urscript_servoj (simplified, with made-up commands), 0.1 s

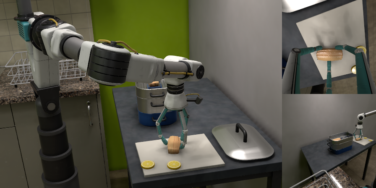R joints 100 89 -117 110 -97 73 -1, 365 -433 874, 0 0 -100, -92 -40 0, 58, tips 0 -34 199, 29 15 199, -34 20 199. Torso joints 398. Base. Camera -255 -1407 1527, 41 83 -37, 88 -47 -7
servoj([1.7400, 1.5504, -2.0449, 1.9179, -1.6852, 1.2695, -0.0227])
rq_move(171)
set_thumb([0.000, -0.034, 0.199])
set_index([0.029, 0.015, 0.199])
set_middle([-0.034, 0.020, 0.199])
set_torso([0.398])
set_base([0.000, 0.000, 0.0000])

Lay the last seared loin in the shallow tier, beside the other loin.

servoj([1.7653, 1.5510, -2.0087, 1.9449, -1.6686, 1.3292, -0.0064])
rq_move(192)
set_thumb([0.000, -0.028, 0.198])
set_index([0.022, 0.013, 0.198])
set_middle([-0.023, 0.012, 0.197])
